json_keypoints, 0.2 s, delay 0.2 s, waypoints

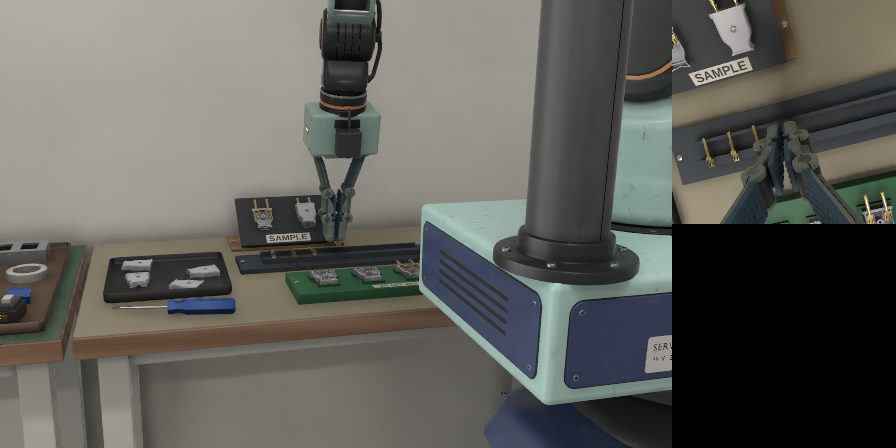R 541 127 904, 22 0 -98, -1 -100 0, 3. Base. Camera -486 393 1179, 94 -24 -25, -25 -97 1
{"arm": {"points": [514.6, 127.0, 1021.2, 540.9, 138.0, 904.0, 540.7, 115.4, 904.1]}, "base": [0.0, 0.0, 0.000]}

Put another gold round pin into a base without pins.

{"arm": {"points": [473.7, 116.4, 1028.2, 499.8, 125.9, 911.0, 499.6, 105.9, 911.1]}, "base": [-0.2, -0.3, 0.000]}
